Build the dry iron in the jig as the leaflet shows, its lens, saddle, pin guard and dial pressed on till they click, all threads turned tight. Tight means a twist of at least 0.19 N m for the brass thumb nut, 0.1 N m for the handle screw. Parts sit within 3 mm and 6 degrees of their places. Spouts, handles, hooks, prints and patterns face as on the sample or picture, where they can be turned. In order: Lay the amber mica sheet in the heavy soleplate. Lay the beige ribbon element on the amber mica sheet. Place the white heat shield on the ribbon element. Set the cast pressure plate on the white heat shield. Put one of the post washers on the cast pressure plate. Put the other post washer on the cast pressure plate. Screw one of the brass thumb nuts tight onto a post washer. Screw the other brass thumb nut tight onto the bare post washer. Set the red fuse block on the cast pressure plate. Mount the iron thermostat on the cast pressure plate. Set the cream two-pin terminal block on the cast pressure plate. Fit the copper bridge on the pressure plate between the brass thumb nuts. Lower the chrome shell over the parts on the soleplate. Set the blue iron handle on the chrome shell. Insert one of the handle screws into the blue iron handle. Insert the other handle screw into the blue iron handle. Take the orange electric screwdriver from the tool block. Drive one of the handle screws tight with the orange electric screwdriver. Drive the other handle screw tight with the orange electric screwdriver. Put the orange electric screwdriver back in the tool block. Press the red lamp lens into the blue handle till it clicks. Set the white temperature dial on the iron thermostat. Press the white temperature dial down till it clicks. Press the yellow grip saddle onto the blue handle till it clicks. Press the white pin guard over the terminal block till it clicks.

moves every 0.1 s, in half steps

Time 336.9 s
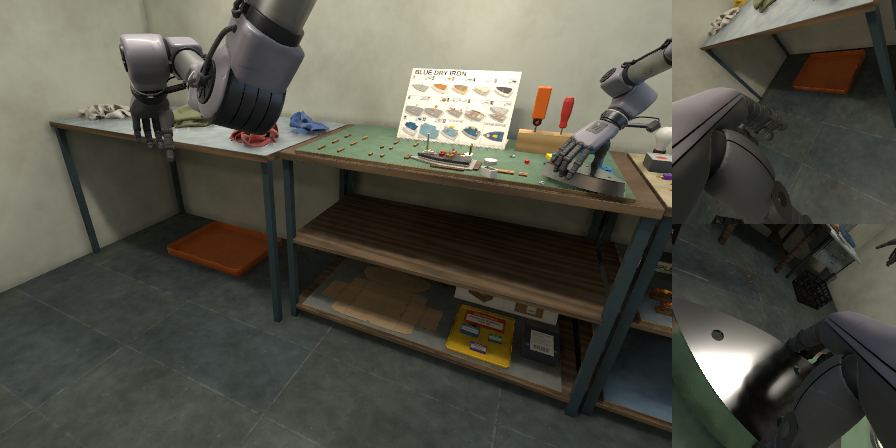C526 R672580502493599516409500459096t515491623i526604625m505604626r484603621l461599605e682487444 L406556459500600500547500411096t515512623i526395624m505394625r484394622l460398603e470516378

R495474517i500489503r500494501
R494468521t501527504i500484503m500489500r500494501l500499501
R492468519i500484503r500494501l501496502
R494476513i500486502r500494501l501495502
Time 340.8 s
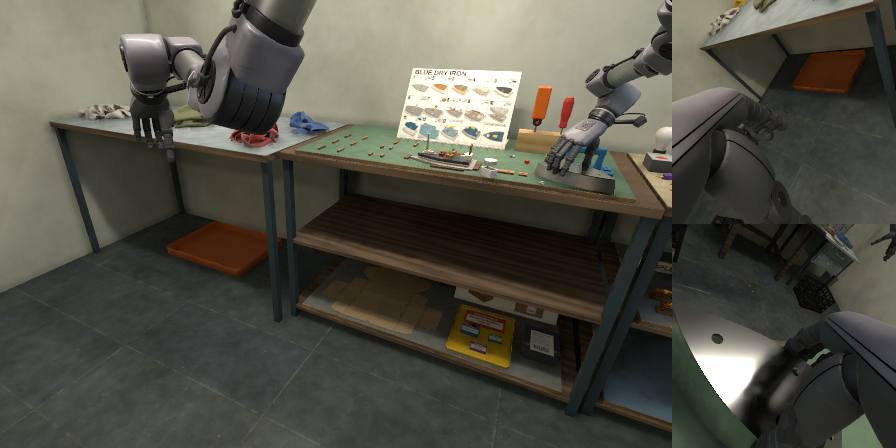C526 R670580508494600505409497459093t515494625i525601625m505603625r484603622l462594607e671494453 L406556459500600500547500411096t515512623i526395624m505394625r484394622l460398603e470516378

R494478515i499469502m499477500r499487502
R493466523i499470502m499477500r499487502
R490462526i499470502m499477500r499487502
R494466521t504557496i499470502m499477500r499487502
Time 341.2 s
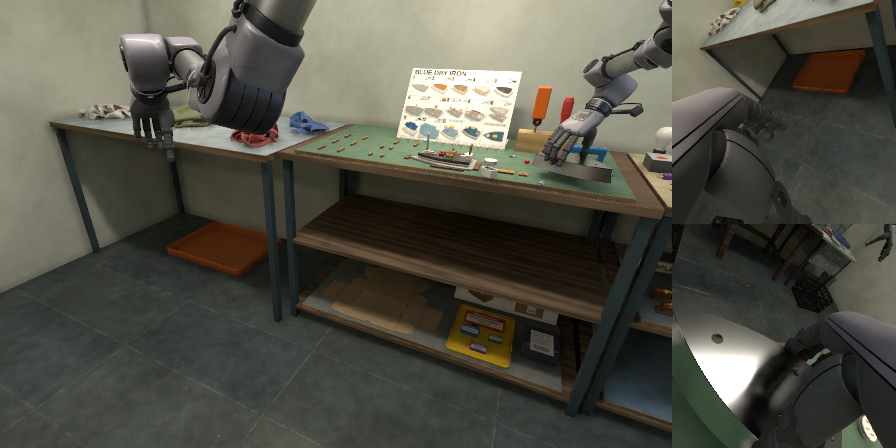C526 R669575512494600505409497459093t515494625i525601625m505603625r484603622l462594607e672492454 L406556459500600500547500411096t515512623i526395624m505394625r484394622l460398603e470516378

R494478515i499470502m499477500r499487502
R498488508i499470502m499477500r499487502
R499494504i499470502m499477500r499487502
R499496502i499470502m499477500r499487502
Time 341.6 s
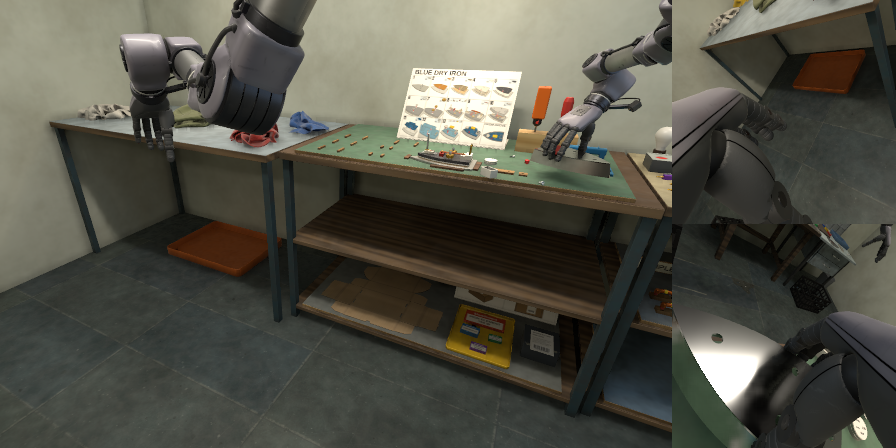C526 R668571514494600505409497459093t515494625i525601625m505603625r484603622l462594607e672491455 L406556459500600500547500411096t515512623i526395624m505394625r484394622l460398603e470516378

Ri499470502m499477500r499487502
Ri499470502m499477500r498487502
Ri499470502m499477500r498487502
Ri499470502m499477500r498487502
R502488501i499470502m499477500r498487502
R502468501i499470502m499477500r498487502
R496440505500508500500t503557496i500470502m499477500r498487502
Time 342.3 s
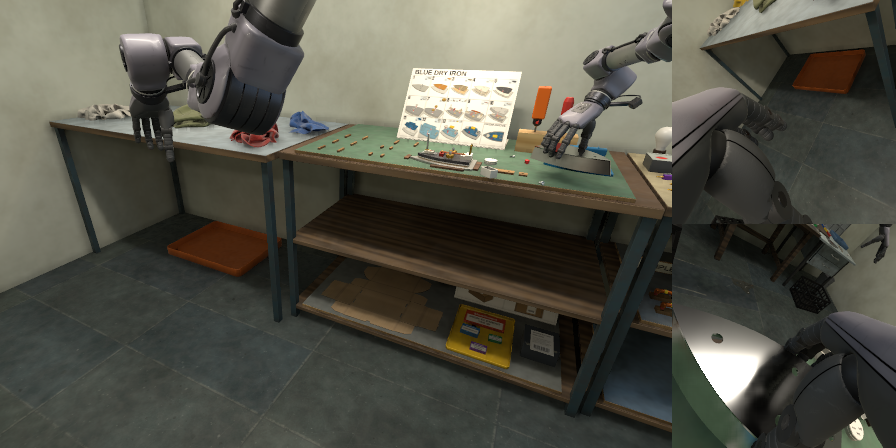C526 R668568514494600505409497459093t515494625i525601625m505603625r484603622l462594607e675489454 L406556459500600500547500411096t515512623i526395624m505394625r484394622l460398603e470516378

R488418511500522500500i500470502m499477500r498487502
R467426521500542500500i500470502m499477500r498487502
R437456536499560502500i500470502m499477500r498487502
R421484543499572502500i500470502m499477500r498487502
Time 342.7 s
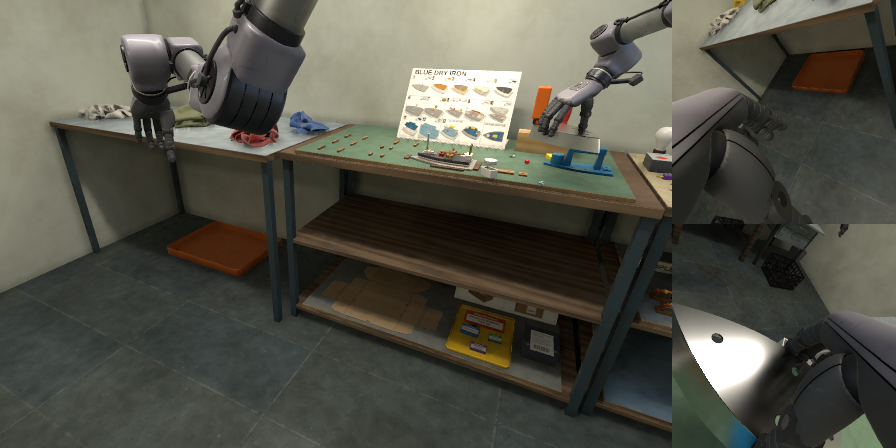C526 R661555519497600506401498486093t515494625i525601625m505603625r484603622l462594607e686471451 L406556459500600500547500411096t515512623i526395624m505394625r484394622l460398603e470516378

R420496545500576500500i500470502m499477500r498487502
R431500542502574501500t503556496i500470502m499477500r498487502
R440500541502570501500i500470502m499477500r498487502
R444500536502564501500i500470502m499477500r498487502
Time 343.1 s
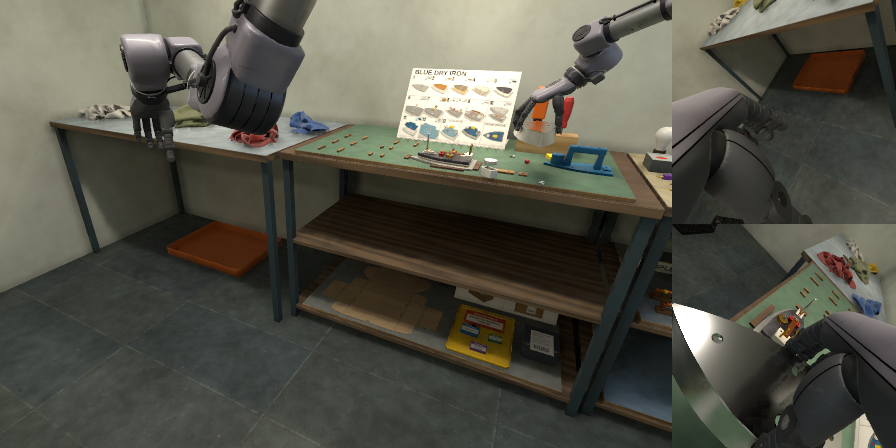C526 R647555527501600506407499538093t515494625i525601625m505603626r484603622l462594607e688467449 L406556459500600500547500411096t515512623i526395624m505394625r484394622l460398603e470516378

R444500534504560501500i500470502m499477500r498487502
R444498534504558501500i500470502m499477500r498487502
R444498536504562501500i500470502r498487502
R440498541504570501500i500471502r498486502
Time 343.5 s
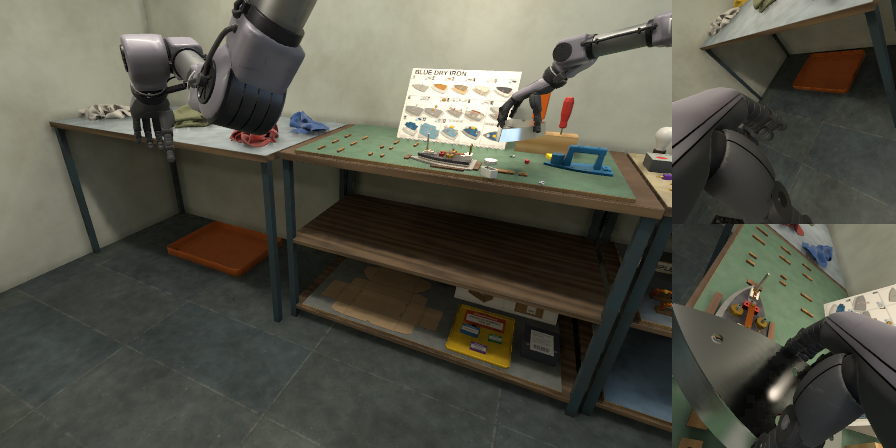C526 R636555534504600506432498573093t515494625i525601625m505603626r484603622l462594607e683486442 L406556459500600500547500411096t515512623i526395624m505394625r484394622l460398603e470516378

R436500542504574499500i500471502r498486502
R433502545502576499500t502556496i500471502r498486502
R430502546502578499500i500471502r498486502
R428504548502576499500i500471502r498486502
